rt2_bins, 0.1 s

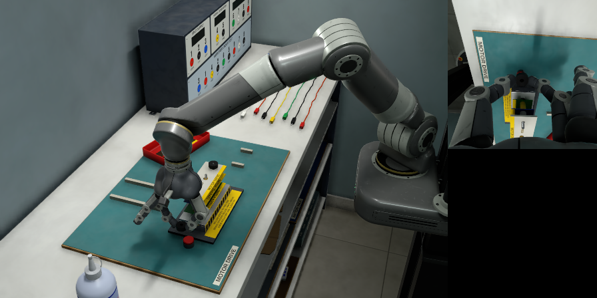R 583 297 118, 1 0 -100, 100 -9 1, 22, tips 0 -25 175, 30 107 171, 0 20 178, -30 108 170. Base. Camera 207 1214 992, 23 -80 -55, -96 -27 -1

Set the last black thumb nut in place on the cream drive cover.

0 128 125 144 128 128 150 244 128 128 128 128 128 128 128 128 128 128 128 128 128 128 128
